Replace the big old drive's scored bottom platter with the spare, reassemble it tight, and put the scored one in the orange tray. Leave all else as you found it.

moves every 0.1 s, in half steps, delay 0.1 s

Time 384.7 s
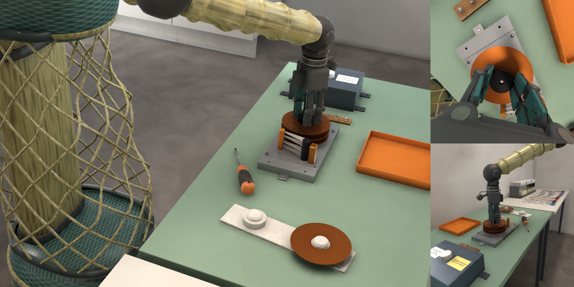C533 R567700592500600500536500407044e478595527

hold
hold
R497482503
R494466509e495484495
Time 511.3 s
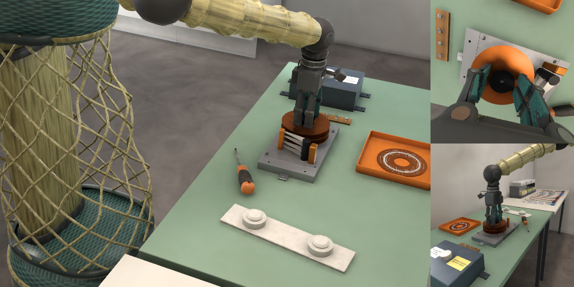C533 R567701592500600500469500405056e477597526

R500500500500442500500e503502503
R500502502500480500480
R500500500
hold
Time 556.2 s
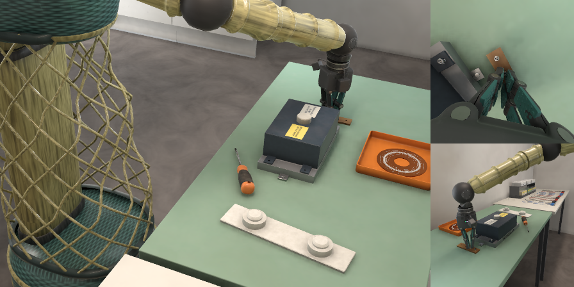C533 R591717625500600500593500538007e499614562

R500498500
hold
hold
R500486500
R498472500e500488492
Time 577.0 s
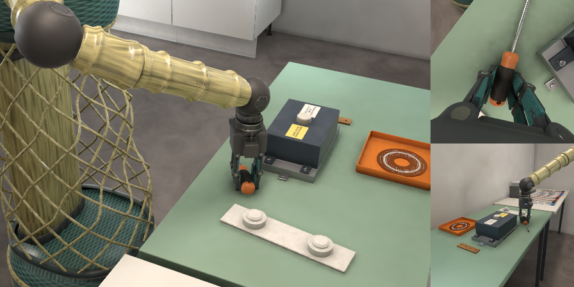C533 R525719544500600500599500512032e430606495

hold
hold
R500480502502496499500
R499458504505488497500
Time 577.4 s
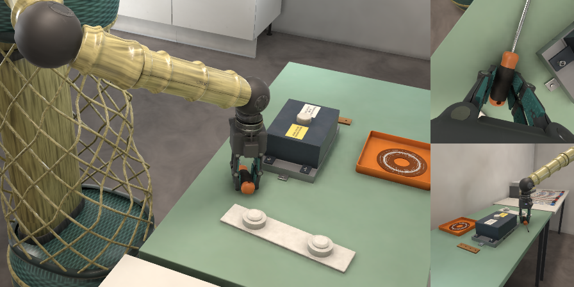C533 R524719545500600500599500512032e430606495

R496446509514468493500e465484485
R494446515525446490500e453490482
R494452517531434485500e451498483
R495454519532432481500e454506486
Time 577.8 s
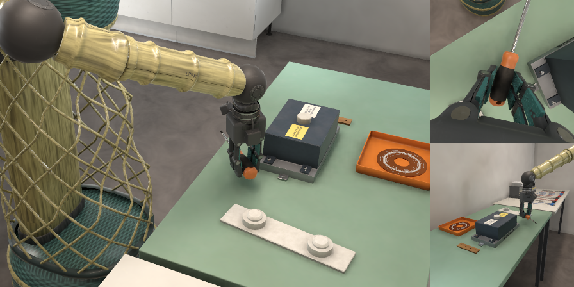C533 R524707547504599514591490540032e423602492

R495458521530434479500e452508486
R497460522529434474500e457514489
R496460524530436471500e461520492
R496462524531438467500e466526496
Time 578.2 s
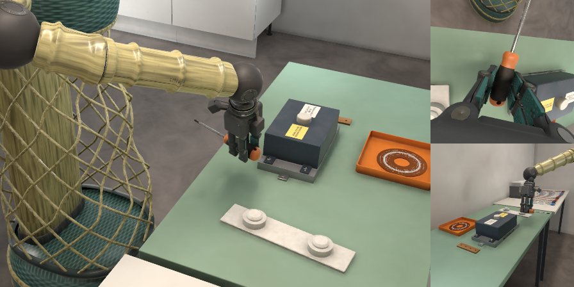C533 R523698551508592539557464574032e413604489

R498464524532440465500e472530497
R500464525533442461500e477538500
R499466527534442457500
R499466527535444453500
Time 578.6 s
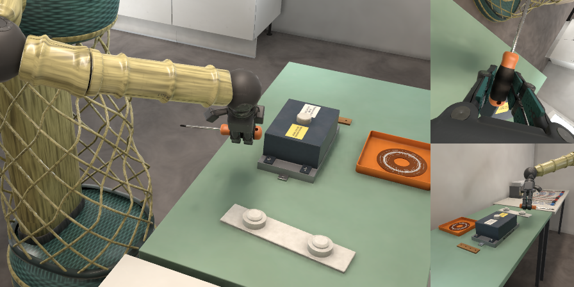C533 R522690556509577563508437577032e407610488

R501466529538448450500
R502466532539450446500e499558512
R504470532541452442500e504568517
R504472534544456439500e511572521
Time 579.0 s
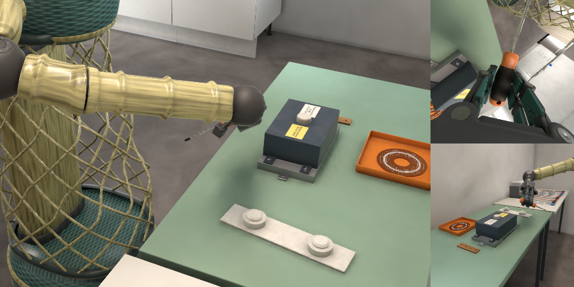C533 R523683563506554584454427550032e405620490

R506474534547462436500e514576526
R505478536550466434500e520582534
R507484537554474433500e525590541
R509492537556480434500e528598551
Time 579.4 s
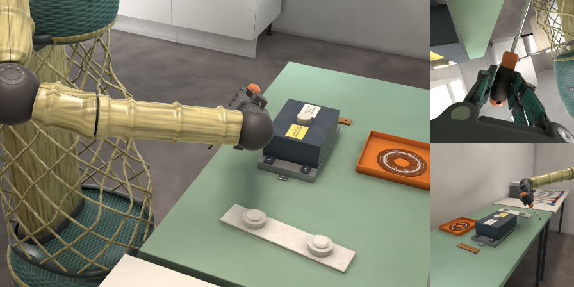C533 R524677570498519598413451508032e408636495

R510504534555486438500
R509514531551492445500
R506528524538498462500
R502538515521500481500
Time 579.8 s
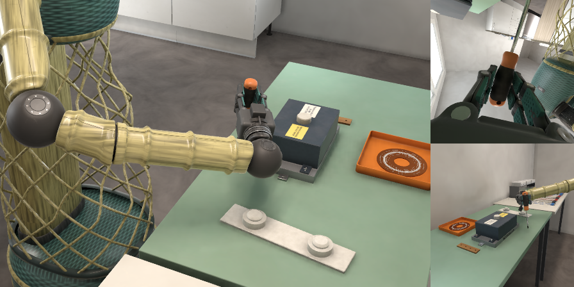C533 R526679576491483598401494490032e415656507

R500536506508500492500
R501530502e506520516
R501516502
R500506502
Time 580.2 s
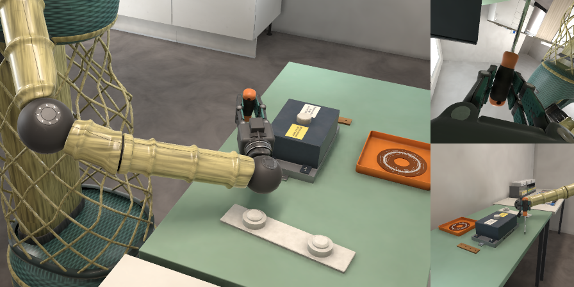C533 R526686577490477597401500489032e417664513

hold
hold
R500502502484500500500
R500500502469500498500
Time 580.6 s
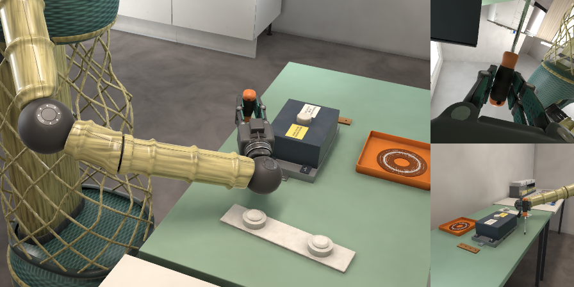C533 R526686577490478597401501490032e418664513

R500502500462500496500
R500502500462500496500
R500502500464500497500
R500502502464500497500e496460476
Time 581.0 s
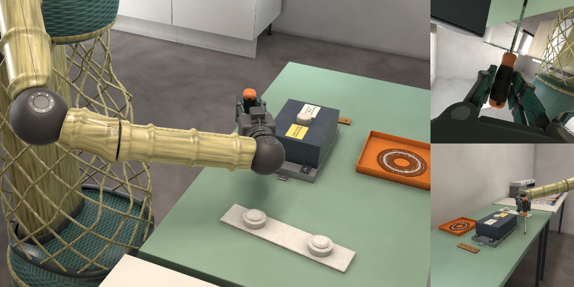C533 R526686577489505599401500489032e417655507

R500502502464500497500
R500502502464500497500
R500504502464500497500
R499502504464500497500
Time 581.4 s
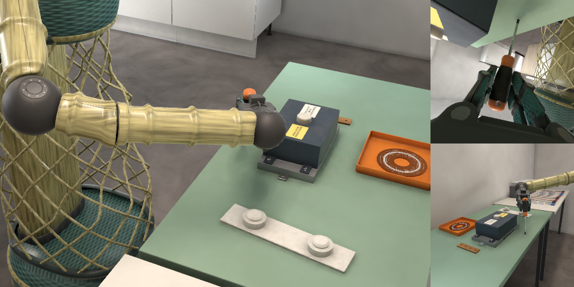C533 R526686577490532594401501490031e416645502

R500504502464500497500e502462484
R500504502464500497500
R501504504464500497500
R499506506464500497500
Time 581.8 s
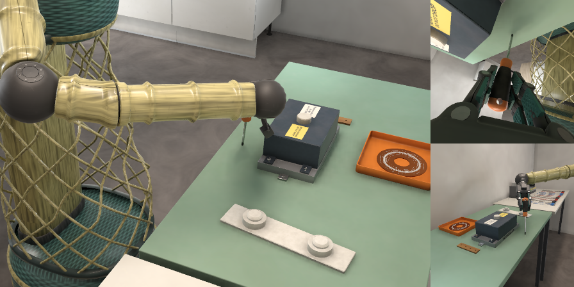C533 R526685577491556582401500490031e417636498

R499508506464500497500e510470492
R499508506464500497500
R499508506464500497500
R499508506464500497500
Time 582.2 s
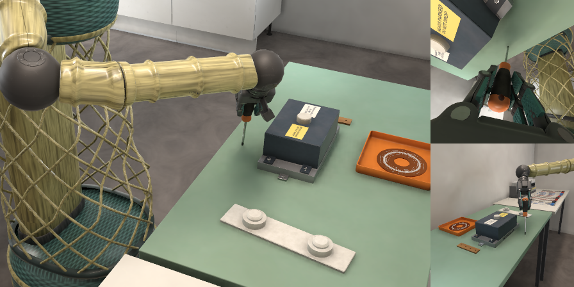C533 R526685577494576564401500490031e419628496

R499510506464500497500
R499510506461500498500e528476503
R499510506461500498500e532478506
R498510508466498497500e531482508
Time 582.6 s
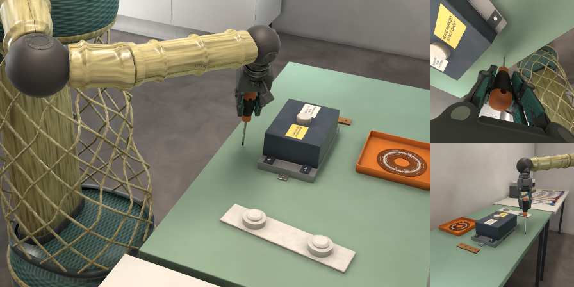C533 R526685578496591541400500490031e424621495

R500510506478498498500
hold
hold
hold
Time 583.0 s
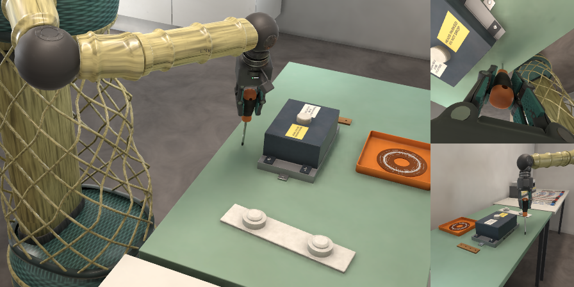C533 R526685578497596529401500490031e428618496

R498500510496500501490
R496488517492500500500
R497476526484500498500
R498468532478500498500
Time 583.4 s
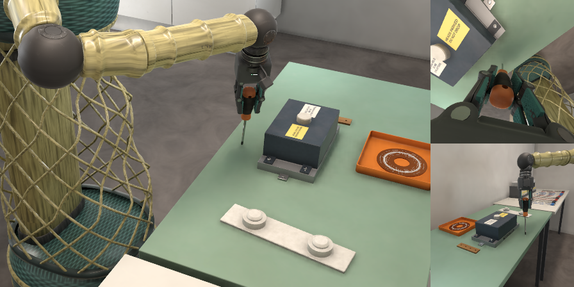C533 R526684580497597525401500490031e429617496

R496474530480500499500
R498482522486500498500e526492511
R499490510
hold
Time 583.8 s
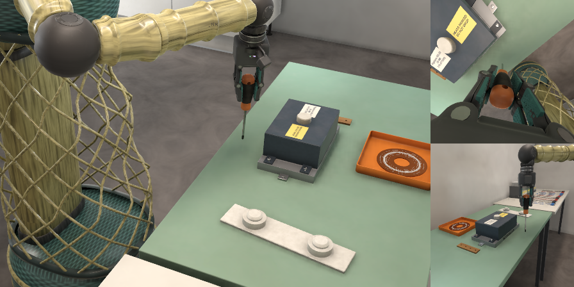C533 R526679585499599512401500490030e436612498

hold
hold
R503498495498486500500
R508494484496468499500
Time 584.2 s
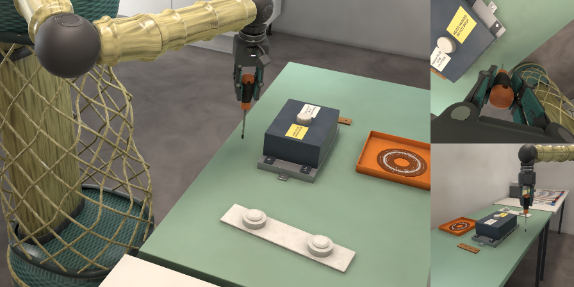C533 R526679585499599512401500488030e437613499

R514488469495448497500e502484499
R519484457493434496500e502484499
R522482452490424498500e508474500
R526482453490418499500e510474501
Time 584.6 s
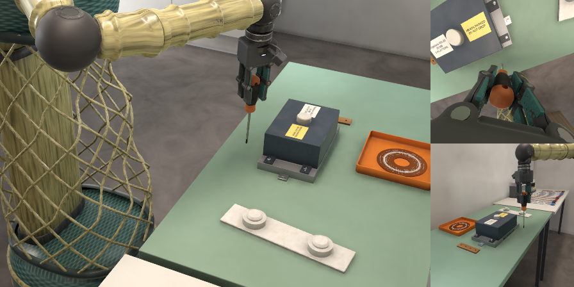C533 R529676577497600506414500448030e437609498

R530482456492416498500e512476503
R531482458494416499500e506476500
R532480463497422495500e506482501
R533482469500430494500e499486498
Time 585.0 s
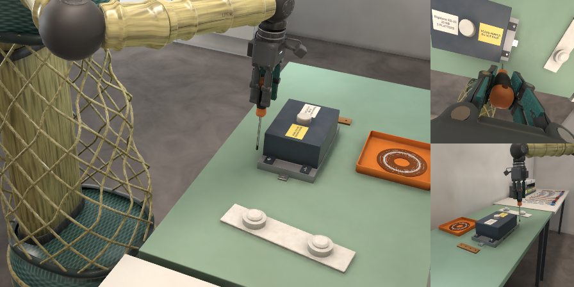C533 R535672567496600499461498408030e440604499

R526488480501446494500e497490497
R518490488501464496500e500498500
R510494494500482498500e500500500
hold
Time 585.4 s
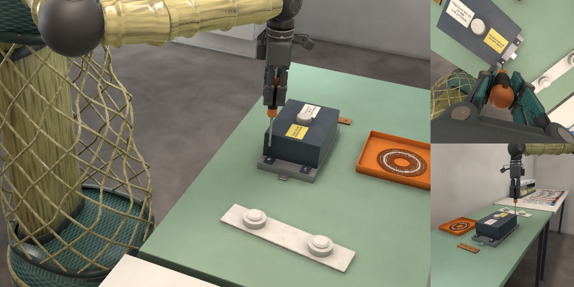C533 R540670563500600499496499400030e440602499

hold
hold
R500510500
R498522500500502500500
R500518500
